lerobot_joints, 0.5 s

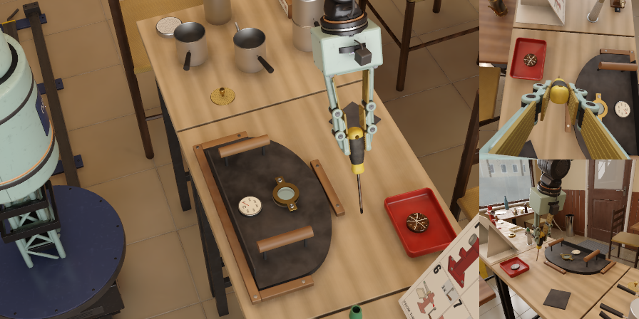R joints 29 43 92 -34 41 92, 759 -539 185, -4 -40 -92, -100 8 0, 31. Torso joints 162. Camera 283 -1513 1411, 15 63 -76, 95 -30 -6
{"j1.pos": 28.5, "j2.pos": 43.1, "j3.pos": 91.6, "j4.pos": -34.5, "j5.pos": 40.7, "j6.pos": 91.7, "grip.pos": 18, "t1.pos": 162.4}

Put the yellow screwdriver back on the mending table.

{"j1.pos": 27.5, "j2.pos": 44.5, "j3.pos": 93.7, "j4.pos": -39.2, "j5.pos": 37.4, "j6.pos": 96.5, "grip.pos": 12, "t1.pos": 162.5}
